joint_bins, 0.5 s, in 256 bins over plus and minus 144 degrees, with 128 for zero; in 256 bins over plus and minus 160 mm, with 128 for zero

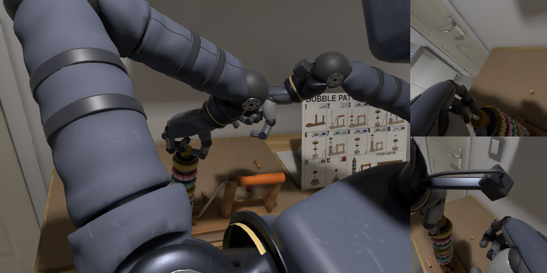R joints 79 49 -68 124 82 -62 54, 444 -42 285, -22 39 -89, 87 50 0, 18, tips 17 23 107, 17 70 108, 6 43 74, -10 41 65, -21 39 60. L joints 124 16 -117 119 92 -93 146, 442 93 247, 0 1 -100, -62 -79 0, 10, tips 18 -28 106, 18 -64 107, 7 -43 71, -10 -40 63, -21 -39 56. Torso joints 706. Base. Camera -45 266 670, 74 -33 -58, -33 -94 11

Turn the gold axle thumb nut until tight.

128 128 128 128 128 128 128 49 128 128 128 128 128 128 128 128 128 128 128 128 128 128 128 129 146 126 139 108 152 84 0 128 124 126 129 132 126 128 128 124 128 128 125 127 128 126 127 128 128 128
